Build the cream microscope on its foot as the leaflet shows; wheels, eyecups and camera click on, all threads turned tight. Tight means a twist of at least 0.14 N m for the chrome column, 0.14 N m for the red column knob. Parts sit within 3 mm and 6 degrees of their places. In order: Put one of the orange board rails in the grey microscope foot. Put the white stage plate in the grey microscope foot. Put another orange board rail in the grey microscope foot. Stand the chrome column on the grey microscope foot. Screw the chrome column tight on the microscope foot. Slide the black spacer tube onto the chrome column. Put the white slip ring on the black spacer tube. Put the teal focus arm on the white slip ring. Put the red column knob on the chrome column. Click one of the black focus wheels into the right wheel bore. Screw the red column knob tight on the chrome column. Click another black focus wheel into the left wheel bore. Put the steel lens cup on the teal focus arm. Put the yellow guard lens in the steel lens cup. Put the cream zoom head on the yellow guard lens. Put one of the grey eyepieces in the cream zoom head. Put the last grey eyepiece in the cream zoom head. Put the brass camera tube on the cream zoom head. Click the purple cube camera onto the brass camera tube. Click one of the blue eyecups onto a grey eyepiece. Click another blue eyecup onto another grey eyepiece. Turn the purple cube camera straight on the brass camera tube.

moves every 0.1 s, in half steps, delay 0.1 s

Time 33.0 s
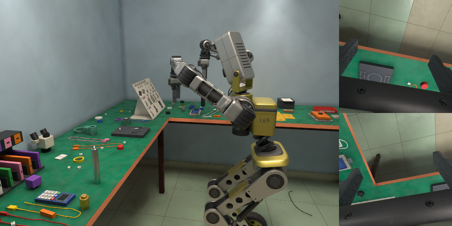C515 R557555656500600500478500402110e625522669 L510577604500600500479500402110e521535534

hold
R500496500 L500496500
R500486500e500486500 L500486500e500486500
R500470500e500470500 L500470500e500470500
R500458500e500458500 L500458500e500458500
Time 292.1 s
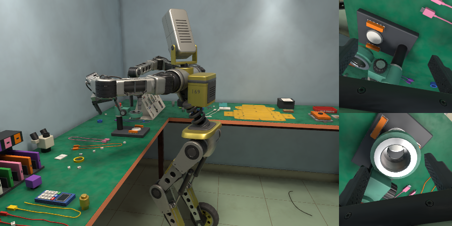C515 R447593628498600501560502420086e482530690 L413594588524591533403520515109e436543506

L450556390480496514500
L451556393480496514500
L451556393481496512500
L451556393481496512500
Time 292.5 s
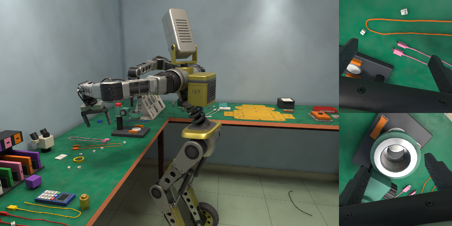C515 R447594628498600501560502420086e482530690 L403606565515597520401513510109e443546499

L451554393480496514500
L451552393480496514500
L452552396481496512500
L460544412484496512500
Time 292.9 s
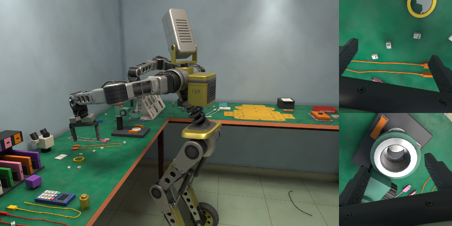C515 R447594628498600501560502420086e482530690 L392617541505600507400505506109e446547496

L472530440488498509500
R500500500 L484516468
L494506487
hold
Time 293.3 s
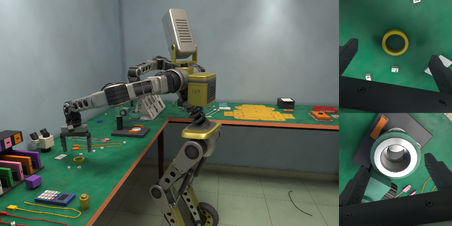C515 R447594628498600501560502420086e482530690 L387623530500600500400500505109e447548495

hold
hold
hold
L500518507499498502460
L502534513499498502460
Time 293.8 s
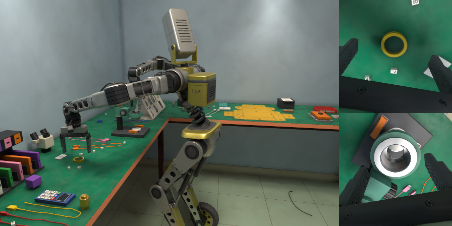C515 R447594628498600501560502420086e482530690 L387623530500600500400500504109e447548496

L503528511500500500460
L501510505500500500460
L502500501500500500460
L500498500500500500470
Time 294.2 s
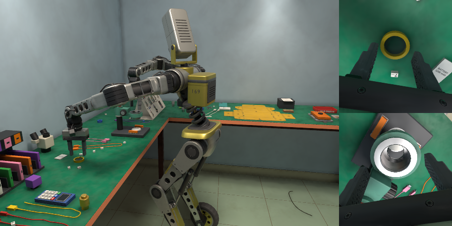C515 R447594628498600501560502420086e482530690 L387628532499600500400499504027e445549496

hold
L500500500
hold
L500504500
L500516500
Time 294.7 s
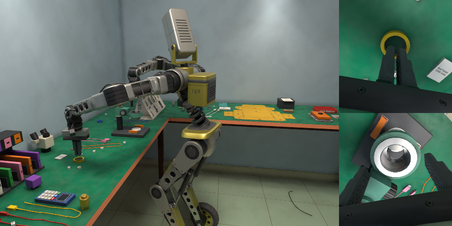C515 R447594628498600501560502420086e482530690 L387628532499600500400499504005e445549496

L500528500e489500507
L500528500e489498507
L499518502
L500510500
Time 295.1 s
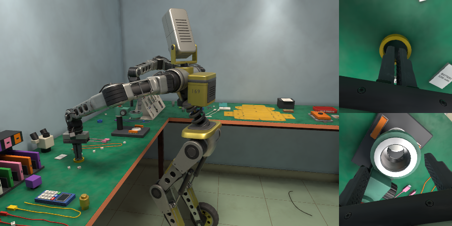C515 R447594628498600501560502420086e482530690 L387633532500600500400500504005e444549498

L500504500500500500519
hold
hold
hold
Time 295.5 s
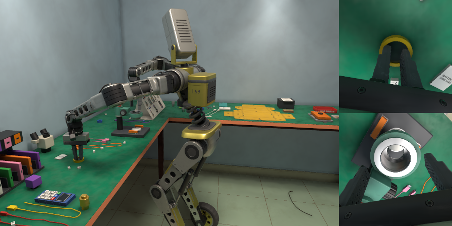C515 R447594628498600501560502420086e482530690 L387634532499600500400499504016e444549498

hold
hold
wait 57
R508484530 L509466512
R515470562 L520430530500498500500
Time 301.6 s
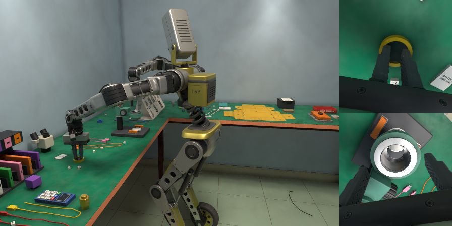C515 R447592630498600501560502420086e483530692 L388632533500600500400500504017e444548497

R522464589498500499500 L532414560
R527470601e568488574 L545420579500496500500
R528484608e575494571 L550424589500496500500
R529500609e578506566 L552424590500494500500
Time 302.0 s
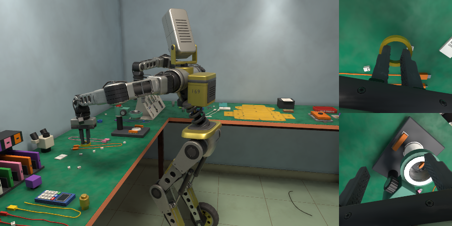C515 R452586651499600500560501420086e497527707 L397614548499600500400499501017e446546496

R528518608499500497500e578520561 L552424590
R524528602e572524551 L552424590500496500500
R521532584 L554426591500494500500
R516530560 L554430591501494498500
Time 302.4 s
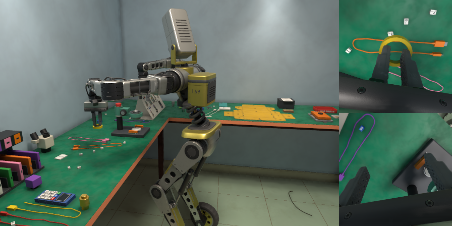C515 R458591672500600499561500420086e513532719 L408597567498600499400498497017e439543502

R507518532 L556438595501494498500
L558446600e450462570
L561456602502496501500
L564466606502494501500
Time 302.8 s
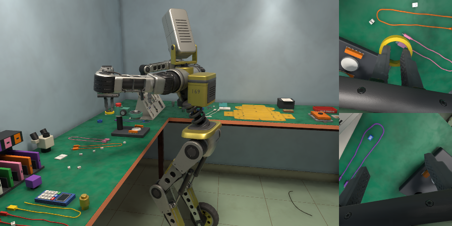C515 R459594676500600500561500420086e516534720 L420585589498600500400498494017e429535517

L567480608500494500500
L567492608500494500500
L567502608503494499500e475478615
L566512605503494499500e485484618
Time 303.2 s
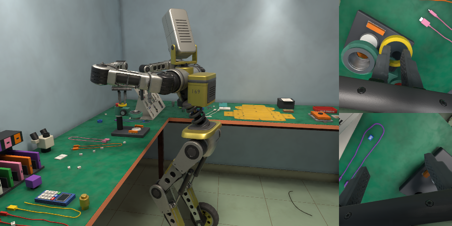C515 R459594676500600500561500420086e516534720 L435583612498600500401498490017e421530542

L564530590e493498609
L555548569502496501500e497512589
L533554540e498520552
L513550517e498524524
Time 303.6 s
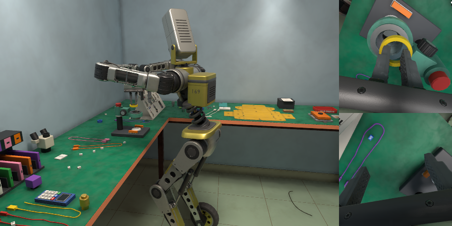C515 R459594676500600500560500420086e516534720 L446591627497600500401497487017e419531561

L502532504e499514506
Le500504500
hold
hold
hold
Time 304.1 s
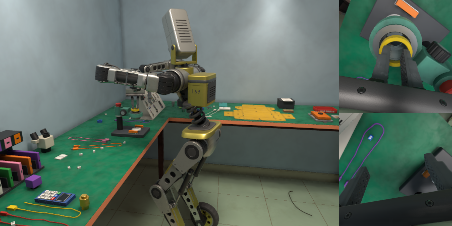C515 R459594676500600500560500420086e516534720 L446595627497600500401497487017e419533561

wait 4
L500508500
L502516501
L502520501499500497500
L500516500
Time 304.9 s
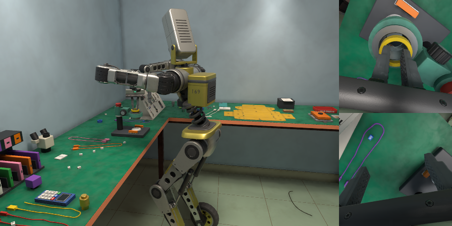C515 R459594676500600500560500420086e516534720 L446598628497600500401498487017e419535562

L498508499500500500500
L500502500
hold
hold
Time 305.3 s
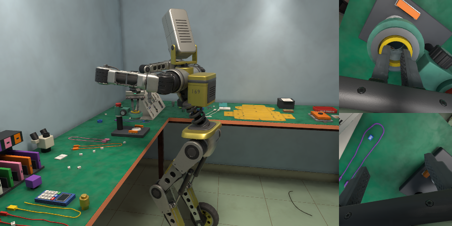C515 R459594676500600500560500420086e516534720 L446599628498600500401498487017e419535562

hold
L500520500
L500540500
L500540500
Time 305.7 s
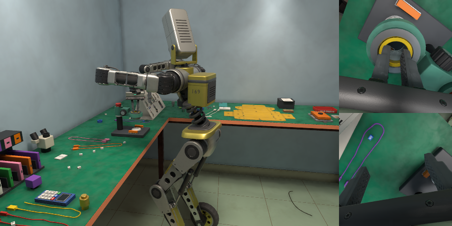C515 R459594676500600500560500420086e516534720 L446603628498600500401498487017e419538562

L498528499
hold
L500504500
hold
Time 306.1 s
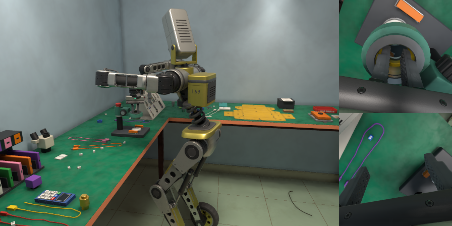C515 R459594676500600500560500420086e516534720 L446607628498600500401498487017e419540562

hold
hold
L500502500500500500491
hold
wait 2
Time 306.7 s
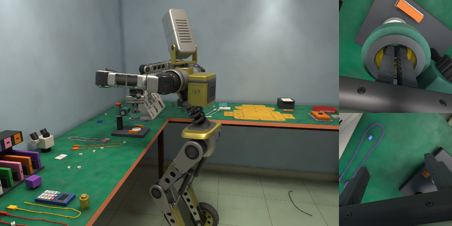C515 R459594676500600500560500420086e516534720 L446607628498600500401498487007e419540562

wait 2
L500490500
L500468500
L500446500
L502434501
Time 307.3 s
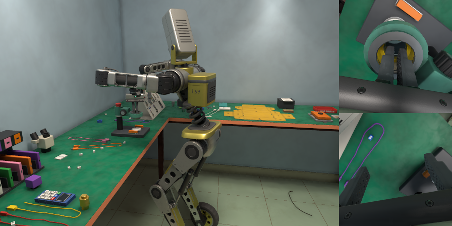C515 R459594676500600500560500420086e516534720 L446601628498600500401498487007e419537562

L503444499
L501470498
hold
hold
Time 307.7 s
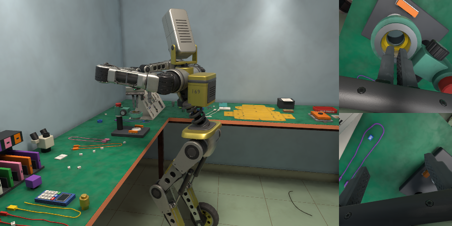C515 R459594676500600500560500420086e516534720 L447593627498600500401498487007e419533561

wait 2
L482476487500498500540e501482478
L460454470501494503540
L433460448505482507540
L413480431509470512540
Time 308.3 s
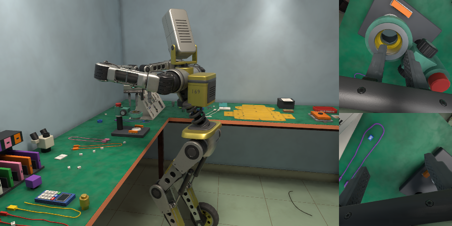C515 R459594676500600500561500420086e516534720 L441587623496600501401497483052e420530551

R500500500 L399492423510464515540
L399498423510466515528
L402500422511470513500e526514402
L400500421512472511500e532514408
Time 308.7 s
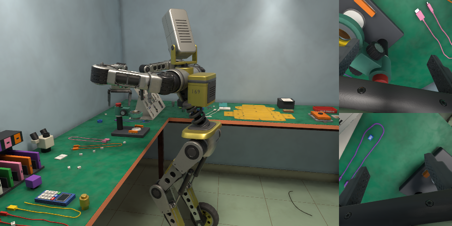C515 R459594676500600500560500420086e516534720 L420586607485599506410489459110e424533528

L400500421512472511500e536520414
L402500422512472511500e536520430
L401504424513470510500e535518439
L399506423515470511500
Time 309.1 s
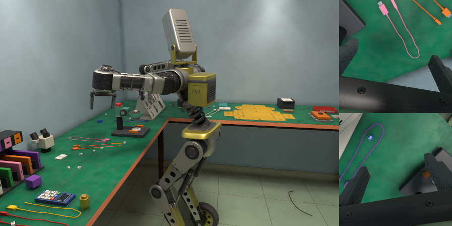C515 R459594676500600500561500420086e516534720 L398586590476596511421487440110e431537512

L402514422515472511500
L403520423516472509500
L404530426516472509500
L406536427516474509500
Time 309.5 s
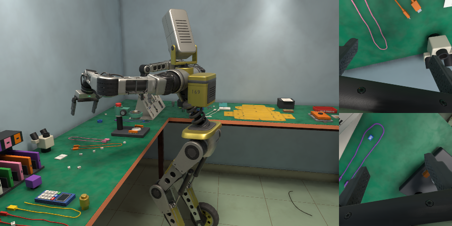C515 R459594676500600500560500420086e516534720 L377589573466593516437491423110e437542504

L408544428517474510500
L413548434518476508500
L430542446515480506500e499508502
L448530463510486506500e497502505
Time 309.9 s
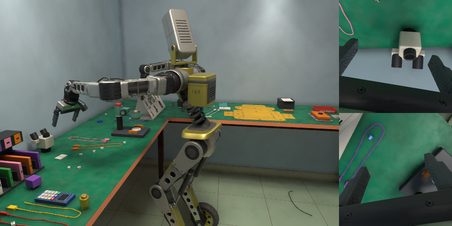C515 R459594676500600500560500420086e516534720 L358599558458588520453498412110e438545503

L473516482505492503500
hold
hold
hold
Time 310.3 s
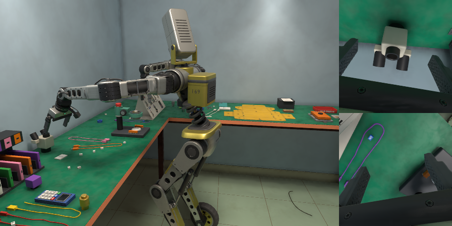C515 R459594676500600500560500420086e516534720 L353602554455587521457500410110e438545503

hold
hold
L464500514500496500464
L430502529500492500500
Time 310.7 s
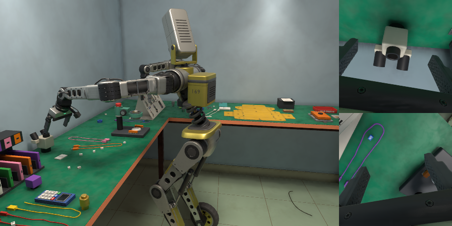C515 R459593676500600500561500420086e516534720 L350602555455587521458500409089e436545506

L412506540500490500500
L414512536502488501500
L439528525
L470544513499496502500
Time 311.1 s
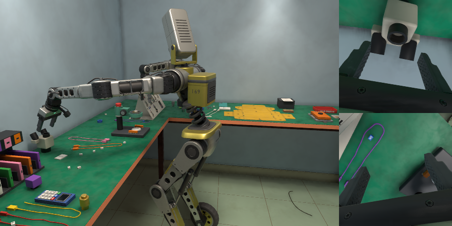C515 R459594676500600500560500420086e516534720 L334605562454587518464501407074e425547523

L488552505
L496556502e496520514
L500556500e495516513
L500554500
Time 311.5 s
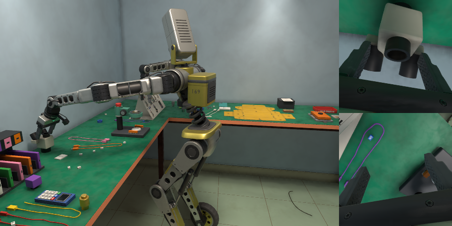C515 R459594676500600500561500420086e516534720 L332616562453586517465500406074e423552527

L501550498
L501550498
L504552498
L505552496496502491460
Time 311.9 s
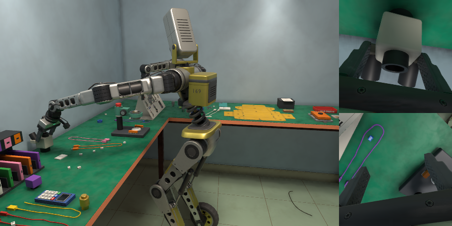C515 R460593676499600500561500420086e516534720 L332617563449584519466500406074e424553527

L505552496495502488460
L504552498495500488460
L503526499497500494490
L503526499499500495490
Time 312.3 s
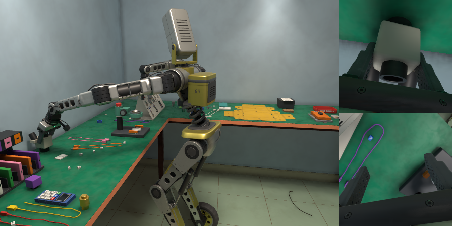C515 R459594676500600500560500420086e516534720 L332621563451585518465500406058e423554528

L503526499499500495490
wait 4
L504526498499502495516
hold
hold
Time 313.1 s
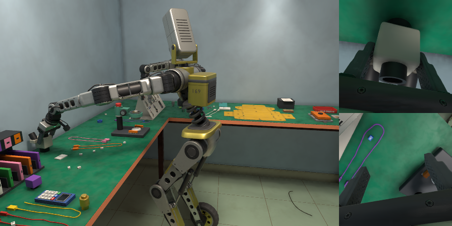C515 R459594676500600500560500420086e516534720 L333624562453587518465500406074e423555528

hold
hold
hold
L500484500
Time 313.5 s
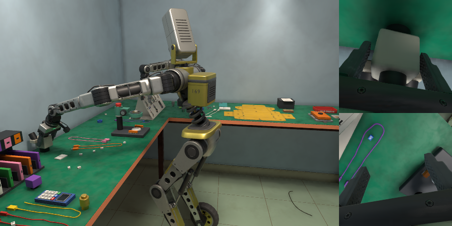C515 R459593676500600500560500420086e516534720 L333624562453587518465500406074e423555529

L500458500
L500440500
L500434500
L502434501
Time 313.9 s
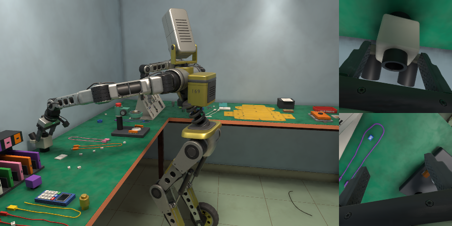C515 R459594676500600500560500420086e516534720 L333613562453587518465500406074e424551526

L504436500
L528454491498500499536
Re500502500 L569482480499500497500e537476429
L588504475499500497500
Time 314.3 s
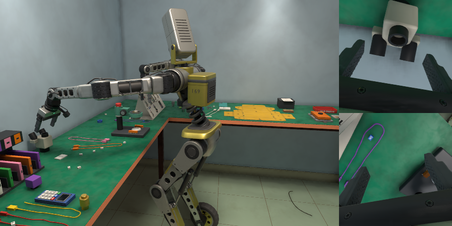C515 R459594676500600500561500420086e516534720 L340603560454587517465500406110e428545517

L582510478499500497500
L556510486499502497500
L526506494
hold
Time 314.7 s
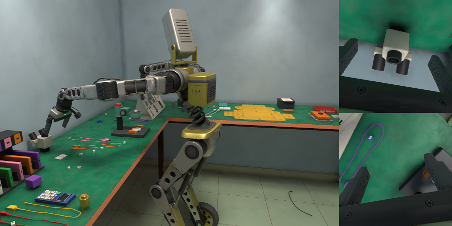C515 R459594676500600500560500420086e516534720 L352604557455588517464500407110e435545507

hold
hold
hold
L464496510500498500464
L426492520
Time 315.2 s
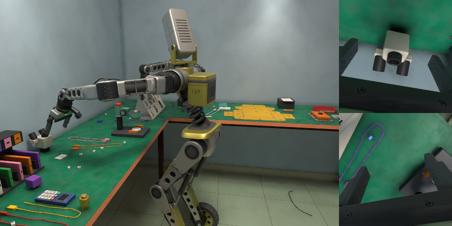C515 R459593676500600500560500420086e516534720 L349604558455588517465500406098e433545509

L408494528501498503500
L412502525
L436520519501498503500
L466540511
